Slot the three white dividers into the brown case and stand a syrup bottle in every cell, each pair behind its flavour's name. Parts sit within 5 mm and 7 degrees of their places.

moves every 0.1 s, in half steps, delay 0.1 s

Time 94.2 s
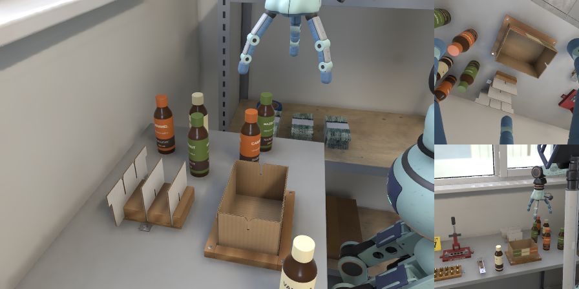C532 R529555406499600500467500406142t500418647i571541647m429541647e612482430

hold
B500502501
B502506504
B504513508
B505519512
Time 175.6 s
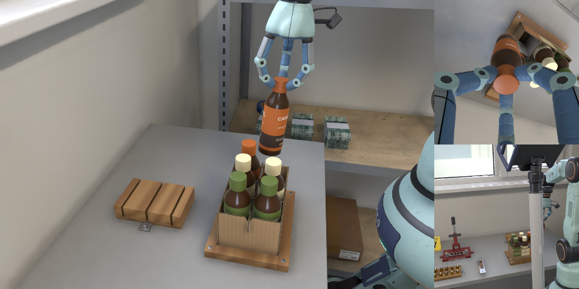C532 R530567410491600496477494403024t500480645i517509645m482510645e616480392

R497510444
R494514468
hold
hold
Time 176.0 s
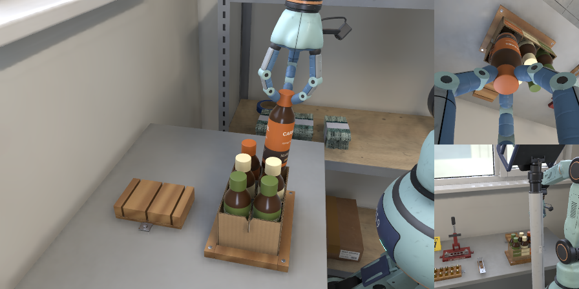C532 R530569402491599495477493403024t500480645i517509645m482510645e617480393

R502498500498500502500
hold
R500498500
R500500500
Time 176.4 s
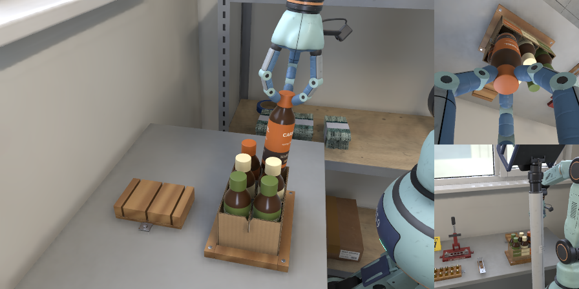C532 R530569402490599494477492403024t500480645i517509645m482510645e617480393

R502504500498500500500
R502508498
R500508498498500502500
R500508500
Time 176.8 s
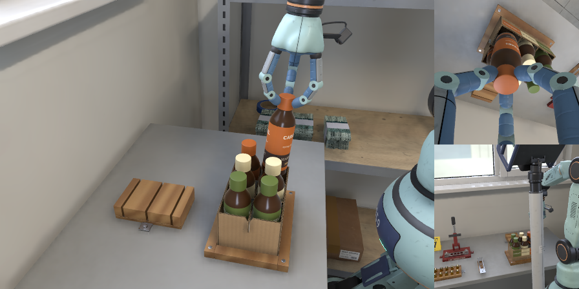C532 R530571401490599493477491403024t500480645i517509645m482510645e617480393

R502506502
R504504502
R508502504
R506502502500500498500
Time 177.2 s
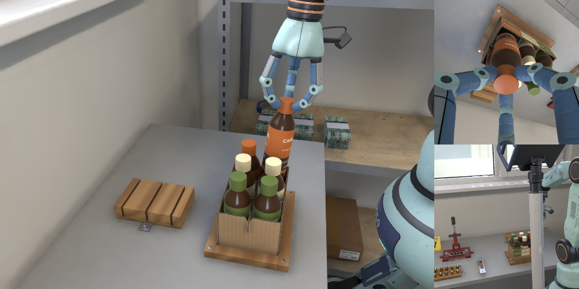C532 R531573402490599493477491403024t500480645i517509645m482510645e617480393

R498506498502500496500
R492510494504500496500
R490512493504500496500
R490518495504500494500i481491489m520490489
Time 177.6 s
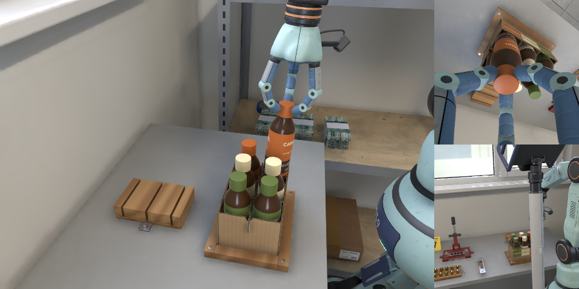C532 R530575401493600495477494403024t500480645i517509645m482510645e613480394

R490526495504500492500
R490540495504500494500
R492556494504500496500
R494564496504500496500
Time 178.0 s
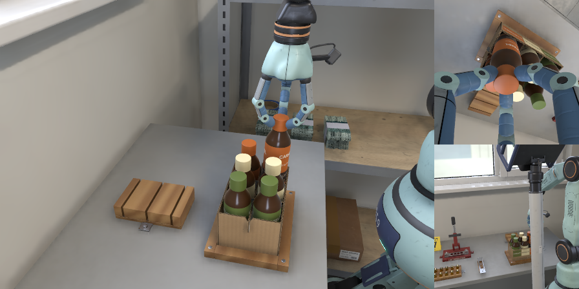C532 R528583400498600498476497403024t500480645i517509645m482510645e607480395

R498562498
R500548498
R502528500
R502512500
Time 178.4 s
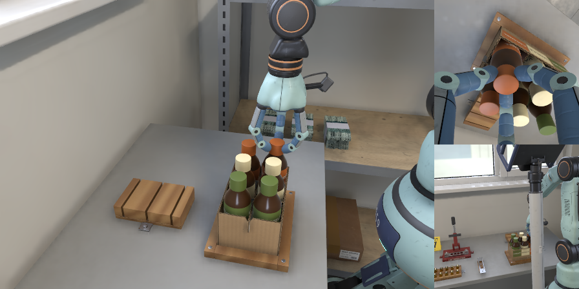C532 R527596400499600499476499403024t500480645i517509645m482510645e597481396

hold
hold
R500500500t500510496i485493492m515492492
Rt500503499i495498498m505497498
Rt500499500i501500500m499500500
Rt500498500i502501500m499501500
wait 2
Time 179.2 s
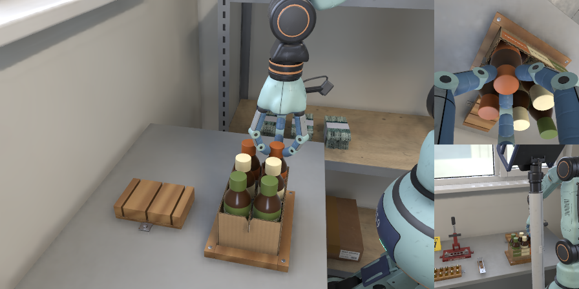C532 R527596400499600499476499403029t500478645i519510645m479511646e596481396

R500498500t500497500i503501500m498501500
R500480500i502501500m497502500
R504458500
R514434499
R524414499t500494501i507504501m495503501
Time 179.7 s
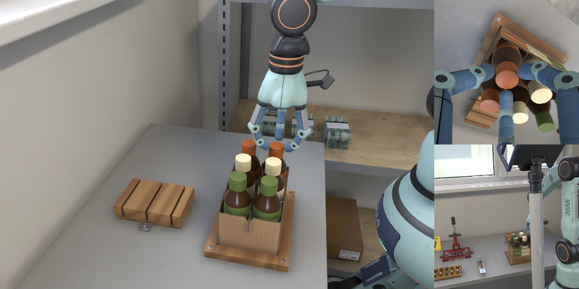C532 R528590400499600499476499403034t500475645i521511645m477513646e603480396

R530408498t500483501i516510501m487508501
R534414498m487508501
R530438498
R524462499t500495500
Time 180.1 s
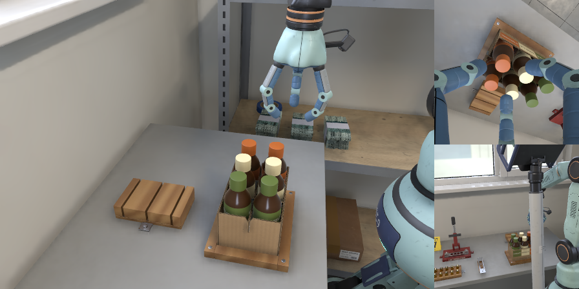C532 R535571399498600499476499403063t500460646i534519646m466519647e618480395

R512484499
R504496500
hold
hold
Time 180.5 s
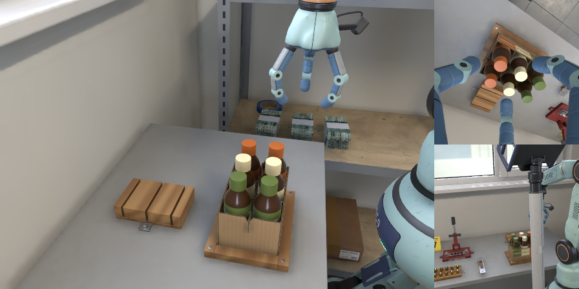C532 R537568399499600499476499403069t500457646i537521646m463521647e621480395

hold
hold
hold
hold
